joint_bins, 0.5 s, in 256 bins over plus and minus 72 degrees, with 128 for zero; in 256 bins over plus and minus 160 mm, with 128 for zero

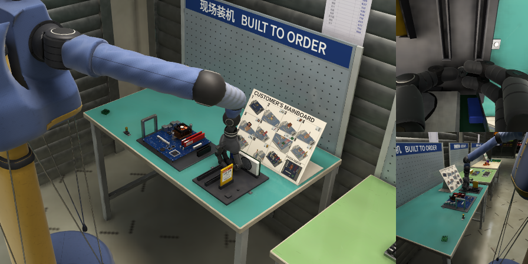R joints 83 73 -116 99 -57 -7 33, 596 -620 6, 1 1 -100, 16 99 1, 6, tips 0 -17 159, 15 12 160, -15 11 160. Torso joints 843. Base. Camera -777 -1670 1309, 62 56 -54, 67 -74 1

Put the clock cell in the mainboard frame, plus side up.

132 128 129 147 121 120 129 0 128 128 128 128 128 128 128 128 128 127 128 128 128
